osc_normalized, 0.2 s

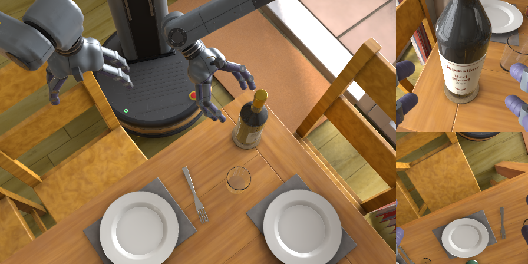R 510 -162 388, 0 0 -100, 0 100 0, 151, tips 22 -87 176, 22 87 176, -22 87 176, -22 -87 176. L 540 196 164, 66 46 -60, 57 -82 0, 114, tips 22 67 176, 22 -66 176, -22 -67 176, -22 67 176. Camera 989 -24 1282, -32 8 -94, 24 97 1

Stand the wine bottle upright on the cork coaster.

[0.000, 0.000, 0.000, 0.000, 0.000, 0.000, -1.00, 0.000, 0.000, 0.000, 0.000, 0.000, 0.000, 0.000, 0.000, 0.000, 0.000, 0.000, 0.000, -0.083, -0.062, 0.027, -0.077, 0.111, -0.002, -0.52, 0.000, 0.000, 0.000, 0.000, 0.000, 0.000, 0.000, 0.000, 0.000, 0.000, 0.000, 0.000]
